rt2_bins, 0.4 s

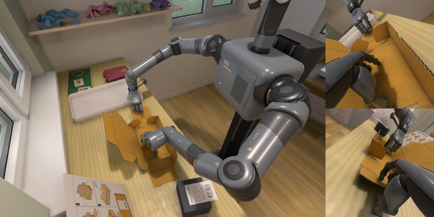R 509 -318 20, 1 14 -99, 4 99 14, 21, tips 17 21 108, 26 73 109, 6 44 75, -13 40 66. L 498 -35 14, 1 -2 -100, -22 98 -2, 73, tips 17 15 121, 29 -105 123, 6 -44 75, -13 -40 67. Base. Camera 565 489 783, -19 -70 -69, -96 28 -2

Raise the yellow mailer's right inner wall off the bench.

0 128 131 115 128 128 128 199 128 128 128 128 128 128 128 128 128 128 128 128 128 128 128 128 128 128 103 128 127 129 127 131 129 128 128 128 128 128 128 128 128 128
